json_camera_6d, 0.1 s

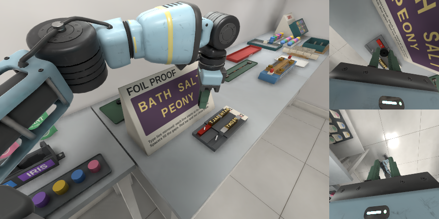R 437 205 156, -1 76 65, 63 51 -58, 26. L 120 -25 486, -1 76 65, 7 -64 76, 24. Base. Head 21 40. Camera 1242, 0 -76 -65
{"right": {"position": [0.437, 0.205, 0.156], "rotation": [0.773, -0.405, 0.488, 0.634, 0.511, -0.580], "gripper": 0.026}, "left": {"position": [0.120, -0.025, 0.486], "rotation": [-0.998, -0.055, 0.043, 0.068, -0.643, 0.763], "gripper": 0.024}, "base": [0.000, 0.000, 0.000], "head": [0.367, 0.705]}

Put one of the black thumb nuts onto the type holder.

{"right": {"position": [0.437, 0.205, 0.156], "rotation": [0.773, -0.405, 0.488, 0.634, 0.511, -0.580], "gripper": 0.026}, "left": {"position": [0.138, 0.017, 0.513], "rotation": [-1.000, -0.011, 0.004, 0.011, -0.644, 0.765], "gripper": 0.000}, "base": [0.000, 0.000, 0.000], "head": [0.366, 0.705]}
